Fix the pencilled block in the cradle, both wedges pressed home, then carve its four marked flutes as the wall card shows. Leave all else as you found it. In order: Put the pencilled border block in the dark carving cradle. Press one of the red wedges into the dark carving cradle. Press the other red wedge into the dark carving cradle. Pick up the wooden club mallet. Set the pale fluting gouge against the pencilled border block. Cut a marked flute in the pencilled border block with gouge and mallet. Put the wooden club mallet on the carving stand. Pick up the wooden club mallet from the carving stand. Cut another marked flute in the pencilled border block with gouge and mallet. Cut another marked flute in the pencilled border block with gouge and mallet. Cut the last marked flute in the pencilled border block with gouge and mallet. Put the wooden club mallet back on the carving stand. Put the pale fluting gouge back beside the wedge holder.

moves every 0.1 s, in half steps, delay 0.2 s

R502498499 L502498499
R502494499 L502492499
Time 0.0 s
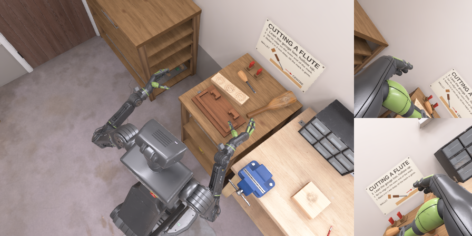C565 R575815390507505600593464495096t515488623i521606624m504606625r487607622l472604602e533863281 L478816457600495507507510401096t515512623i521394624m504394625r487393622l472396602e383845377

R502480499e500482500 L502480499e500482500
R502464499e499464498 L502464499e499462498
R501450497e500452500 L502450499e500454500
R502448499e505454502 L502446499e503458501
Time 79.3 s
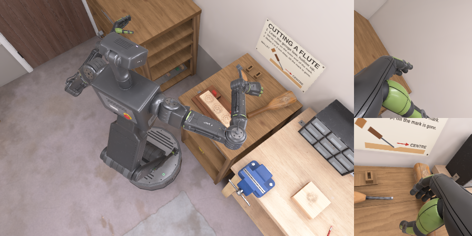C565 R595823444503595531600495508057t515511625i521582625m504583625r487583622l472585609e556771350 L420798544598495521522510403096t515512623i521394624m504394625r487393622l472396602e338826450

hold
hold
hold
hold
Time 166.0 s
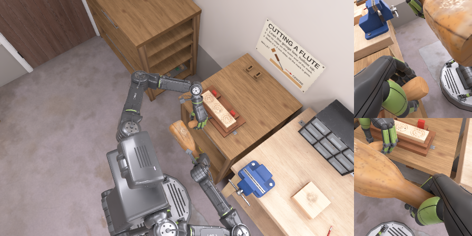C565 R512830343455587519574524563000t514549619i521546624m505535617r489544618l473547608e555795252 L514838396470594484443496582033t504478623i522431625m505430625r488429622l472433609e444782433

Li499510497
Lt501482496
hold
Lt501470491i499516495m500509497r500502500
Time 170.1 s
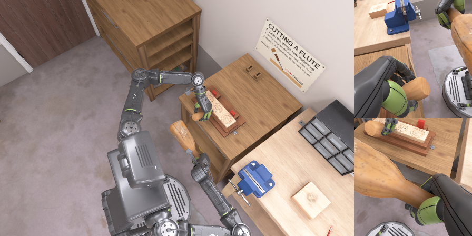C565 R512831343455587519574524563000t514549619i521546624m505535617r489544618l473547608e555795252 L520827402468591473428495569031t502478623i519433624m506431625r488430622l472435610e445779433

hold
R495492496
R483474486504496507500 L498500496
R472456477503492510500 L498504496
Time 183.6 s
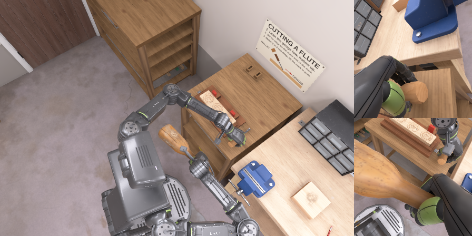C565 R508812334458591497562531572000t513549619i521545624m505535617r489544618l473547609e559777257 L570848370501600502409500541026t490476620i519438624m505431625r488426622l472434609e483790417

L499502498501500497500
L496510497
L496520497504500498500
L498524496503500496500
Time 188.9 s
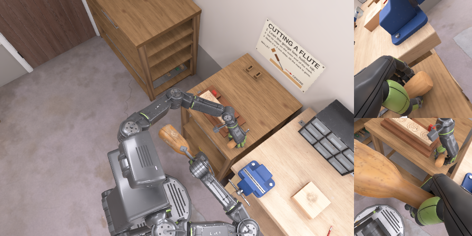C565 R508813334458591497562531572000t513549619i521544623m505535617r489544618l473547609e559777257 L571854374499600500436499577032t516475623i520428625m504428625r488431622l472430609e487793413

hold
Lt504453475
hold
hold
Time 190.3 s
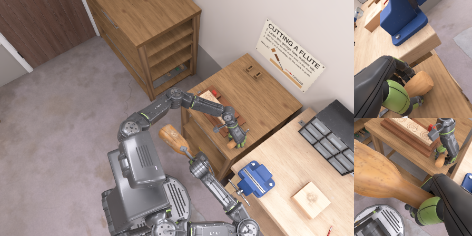C565 R508813334458591497562531572000t513549619i521544623m505535617r489544618l473547609e559777257 L571853373499600500437499577031t516475624i522428625m504429625r487433621l472433609e487792413

L488430495500502500500e497464515
L481430499498502501500
L468436508496500505500t503452475m500518494r501507498
L455446517495502507500
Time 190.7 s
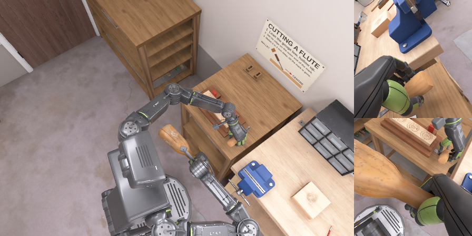C565 R508813334458591497562531572000t513549619i521544623m505535617r489544618l473547609e559777257 L570841373499600500437500578031t516475624i522429625m504429625r487433621l472433609e486787416

L440456528493502508500
L428462539492504511500
L419468548490504515500
L417472552488504516500
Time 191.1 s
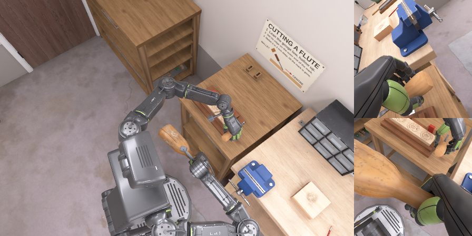C565 R508813334458591497562531572000t513549619i521544623m505535617r489544618l473547609e559777257 L559831378494600496438500578031t516475624i522429625m504429625r488433621l472433609e479782422

L418478555488504516500e439488526
L419482557489504517500e443488521
L421484556489504517500e448492517
L425488554488504516500e455496513
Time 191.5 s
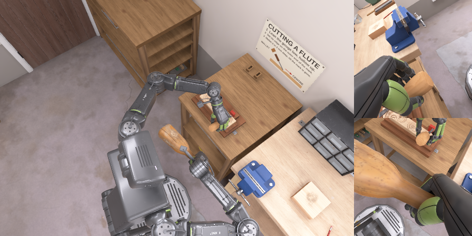C565 R508812334458591497562531572000t513549619i521544623m505535617r489544618l473547609e559777257 L541825390483598488440500580031t516475624i522429625m504429625r488433621l472433609e465780429

L436494546489504513500e462496509
L447502536492502511500
L460510524496502509500
Ri495467476 L474516514497502506500
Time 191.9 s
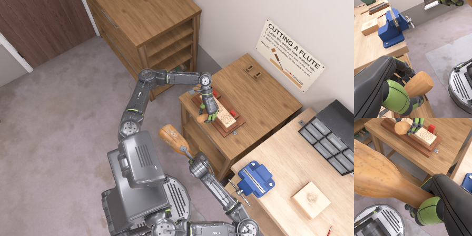C565 R508813334458591497562531572000t513549619i521544623m505535617r489544618l473547609e559777257 L526824401473594480442501582031t516475624i522429625m504429625r488433621l472433609e454778432

L483512507
L490506503t502452475m501518493
hold
hold
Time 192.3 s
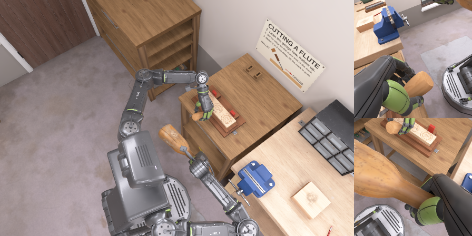C565 R508813334458591497562531572000t513549619i521545623m505535617r489544618l473547609e559777257 L521827404469593478443500582031t516475624i522429625m504429625r488433621l472433609e450779433

hold
R499494498504502503500 L501504493503498501500
R498494501 L501510493504494500500
R499494503505504504500 L499510494
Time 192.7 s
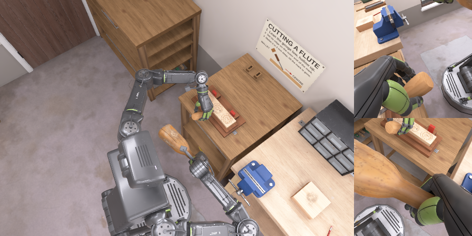C565 R508813334458591497563531572000t513549619i521545623m505535617r489544618l473547609e559777257 L520827404469593478443500582031t514476624i522429625m505429625r488433621l472433609e450779433

R499494503503504505500 L498506496
R500496500502504504500 L498504496
R499496498504504503500
R499494498 L501498497
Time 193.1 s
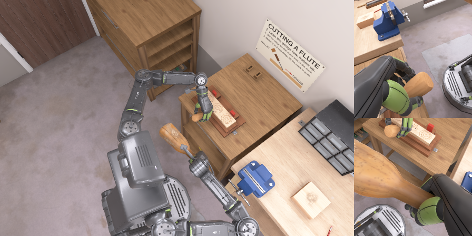C565 R508812335457590498564532570000t513549619i521544623m505535617r489544618l473547609e559777258 L521830404470593479441499581031t514476624i522429625m505429625r488433621l472433609e449780433

hold
hold
hold
L497492499
L496490500
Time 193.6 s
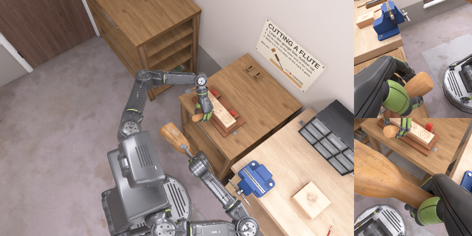C565 R508813335458591498565532569000t513549619i521544623m505535617r489544618l473547609e559777259 L521830404470593479441499581031t514476624i522429625m505429625r488433621l472433609e449780433

L496494500
L497502499t505452475
hold
hold
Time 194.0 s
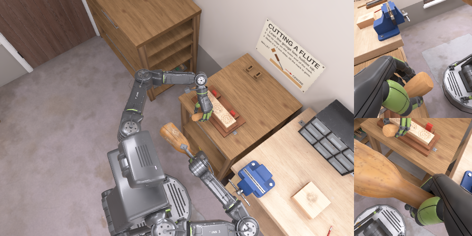C565 R508813335458591498565532569000t513549619i521544623m505535617r489544618l473547609e559777259 L520829404470593479441499581031t514476624i522429625m505429625r488433621l472433609e449780433

hold
R547528541500528496500
R596562582494556489500
R627580600490566485500
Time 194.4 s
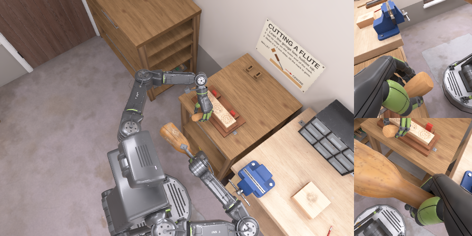C565 R509813336458591499567532568000t513549619i521544623m505535617r489544618l473547609e559777259 L520830404470593479441499581031t515476624i522429625m505429625r488433621l472433609e449780433

R610566582492552486500e482510571
R512502505504508498500
R422436431515472510500i496472479l501497499 Lt514449473i498524490m500516494r501508498
R389420408515460515500i496471478
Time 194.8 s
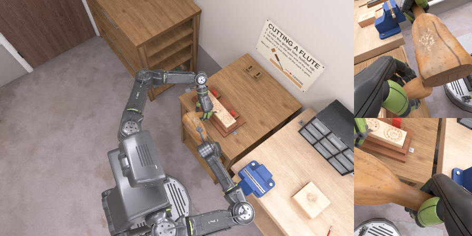C565 R529828355467594504587529540000t513546619i520541622m505534617r489544618l473550610e556780272 L522830406471593479440499580031t505477623i522433625m505430625r487430622l472433609e449780433

R402434428514464513500
R438456456508476511500i496469476 Lt509450474i498528489
R462472475506484511500
R483484489506492506500
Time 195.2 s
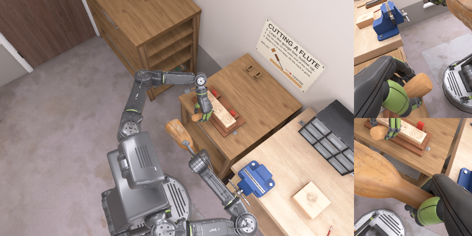C565 R509815338459591502571531563000t513548619i521543623m505535617r489544618l473546608e558778262 L520830404470593480441499581032t512476624i521430625m505430625r488432622l472433609e449780433

Lt506450474
R497492495
hold
L497496495t506451475
